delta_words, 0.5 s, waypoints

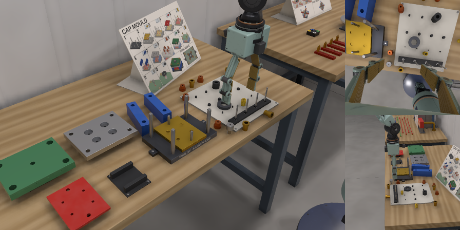R 238 649 1012, -1 100 -1, 75 1 66, 126. Camera 780, 0 60 80, 100 0 0

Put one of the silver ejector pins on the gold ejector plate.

R right 1 down 12 away 1 tipright 1
